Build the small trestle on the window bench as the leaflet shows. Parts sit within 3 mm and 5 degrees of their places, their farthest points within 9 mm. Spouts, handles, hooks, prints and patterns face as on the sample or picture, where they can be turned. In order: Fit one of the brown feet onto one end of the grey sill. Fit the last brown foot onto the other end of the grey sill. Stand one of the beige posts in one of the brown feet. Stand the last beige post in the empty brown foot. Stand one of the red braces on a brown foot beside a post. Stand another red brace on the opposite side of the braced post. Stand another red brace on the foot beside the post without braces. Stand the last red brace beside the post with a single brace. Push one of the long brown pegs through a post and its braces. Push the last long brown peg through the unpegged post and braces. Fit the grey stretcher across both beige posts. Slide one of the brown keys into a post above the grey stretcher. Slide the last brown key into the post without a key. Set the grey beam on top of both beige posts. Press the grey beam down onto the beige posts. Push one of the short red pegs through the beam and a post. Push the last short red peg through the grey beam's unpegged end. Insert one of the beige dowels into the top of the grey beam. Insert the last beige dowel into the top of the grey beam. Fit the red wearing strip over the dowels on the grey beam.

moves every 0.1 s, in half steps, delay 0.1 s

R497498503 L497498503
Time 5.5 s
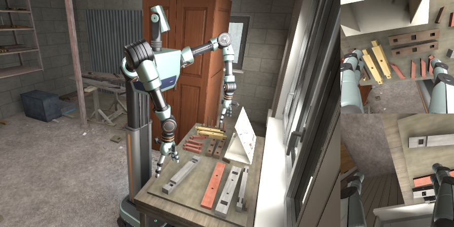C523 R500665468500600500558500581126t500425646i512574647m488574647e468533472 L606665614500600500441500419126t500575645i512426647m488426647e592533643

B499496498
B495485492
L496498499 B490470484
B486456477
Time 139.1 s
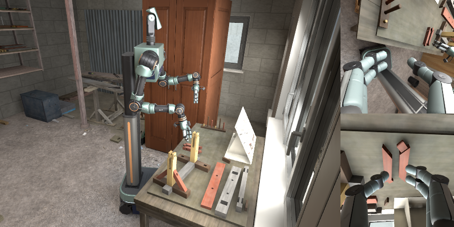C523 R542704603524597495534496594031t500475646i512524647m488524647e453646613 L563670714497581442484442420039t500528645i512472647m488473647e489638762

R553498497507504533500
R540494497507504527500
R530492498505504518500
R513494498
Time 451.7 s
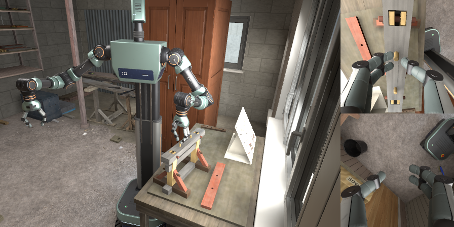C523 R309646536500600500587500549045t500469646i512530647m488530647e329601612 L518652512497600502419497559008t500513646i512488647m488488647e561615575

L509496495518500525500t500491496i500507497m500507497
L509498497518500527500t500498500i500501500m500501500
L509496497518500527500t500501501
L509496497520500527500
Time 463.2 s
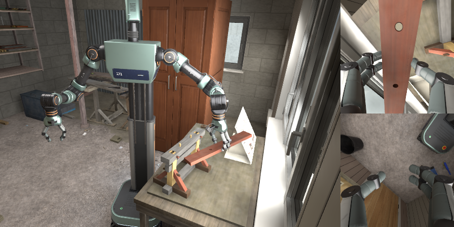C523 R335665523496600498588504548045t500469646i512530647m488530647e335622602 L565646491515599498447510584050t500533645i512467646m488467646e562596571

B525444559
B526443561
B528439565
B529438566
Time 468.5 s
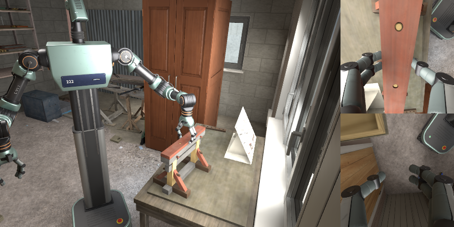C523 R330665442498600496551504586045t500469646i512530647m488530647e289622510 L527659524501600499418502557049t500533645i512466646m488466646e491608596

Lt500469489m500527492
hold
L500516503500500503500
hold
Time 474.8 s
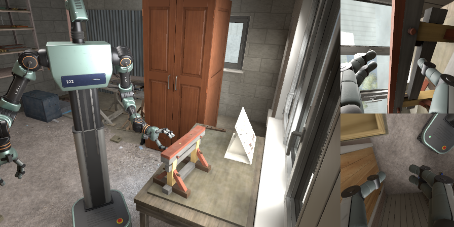C523 R330665442498600496551504586045t500469646i512530647m488530647e289623510 L504661515581517443484598507079t500549646i512453646m488453646e428627618

L523504486
L523504486
L523502486
L523502486
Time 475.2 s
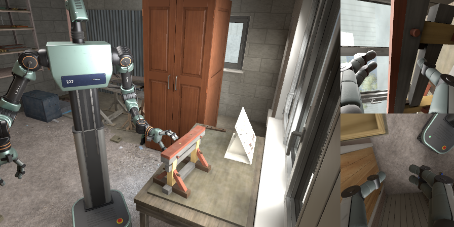C523 R330665442498600496551504586045t500469646i512530647m488530647e289623510 L509662512581517443484598507079t500549646i512453646m488453646e433629614

L522502488
L522504488
L517502489
L511502495
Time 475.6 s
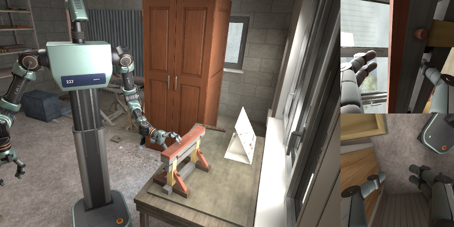C523 R330665442498600496551504586045t500469646i512530647m488530647e289623510 L514663508581517443484598507079t500549646i512453646m488453646e437630611

hold
hold
hold
hold
L497498497
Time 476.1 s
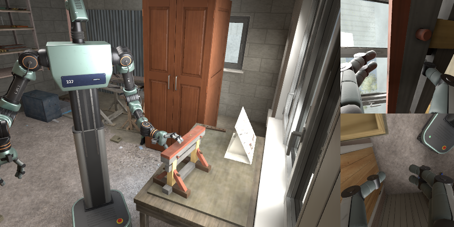C523 R330665442498600496551504586045t500469646i512530647m488530647e289623510 L515663508581517443484598507079t500549646i512453646m488453646e437630611

L493498493
L492498491
L492498494
L492498494
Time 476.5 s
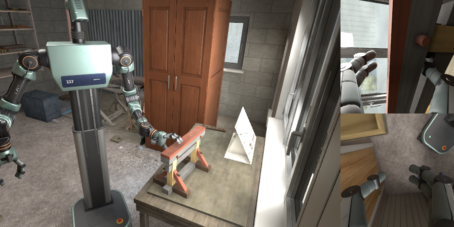C523 R330665442498600496551504586045t500469646i512530647m488530647e289623510 L514663506581517444484598507079t500549646i512453646m488453646e435631609

L493498493
hold
hold
hold
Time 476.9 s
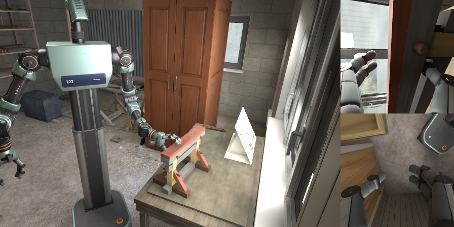C523 R330665442498600496551504586045t500469646i512530647m488530647e289623510 L513663505581517444484598507079t500549646i512453646m488453646e434631608

L497498511
L492494521
L480492528
L468490530
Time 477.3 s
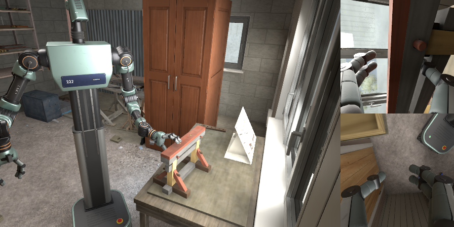C523 R330665442498600496551504586045t500469646i512530647m488530647e289623510 L512662507581517443484598507079t500549646i512453646m488453646e433630611

L460490530
L460490530t500504500i500496500m500496500
L460490530t500512500i500488500m500488500
L460490530t500519500i500481500m500481500
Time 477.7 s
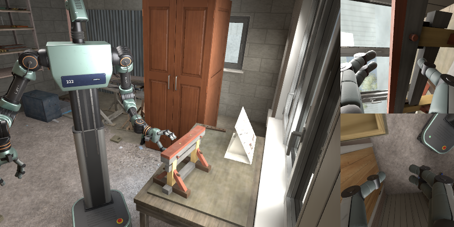C523 R330665442498600496551504586045t500469646i512530647m488530647e289623510 L504661513581518444484598507081t500550646i512452647m488452646e426628616

L457488533t500519501i500478500m500478500
L454488533
L453488534t500506500
L455490534t500505499
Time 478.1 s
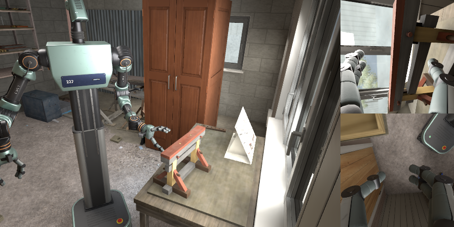C523 R330665442498600496551504586045t500469646i512530647m488530647e289623510 L493658520581518444483598507126t500572647i512427647m488427646e413623622

L460490530t500503499
L468492525
L484494515
L497498506
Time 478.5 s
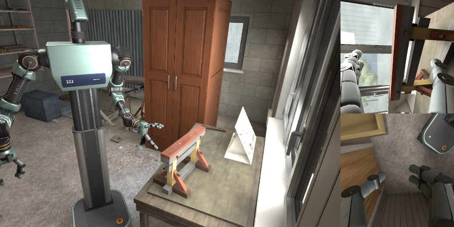C523 R329665442498600496551504586045t500469646i512530647m488530647e289623510 L485657526581518444484598507126t500575646i512426647m488426646e404618625

L501500501
hold
hold
hold
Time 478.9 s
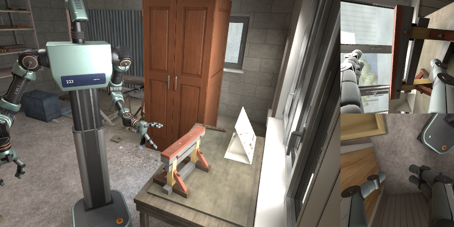C523 R330665442498600496551504586045t500469646i512530647m488530647e289623510 L485657526581517443484598507126t500575646i512426647m488426646e404618625

hold
hold
hold
hold
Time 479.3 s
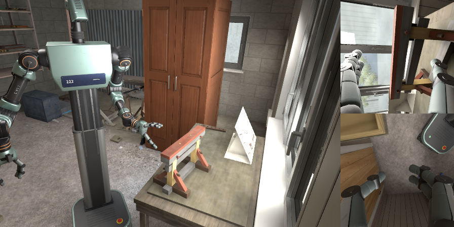C523 R330665442498600496551504586045t500469646i512530647m488530647e289623510 L485657526581517443484598507126t500575646i512426647m488426646e404618625

hold
hold
hold
hold
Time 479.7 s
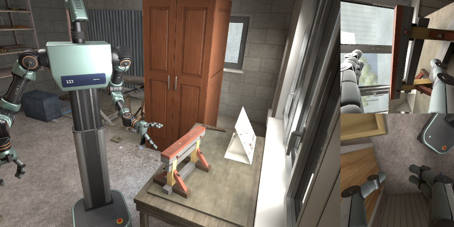C523 R330665442498600496551504586045t500469646i512530647m488530647e289623510 L485657526581517443484598507126t500575646i512426647m488426646e404618625

done
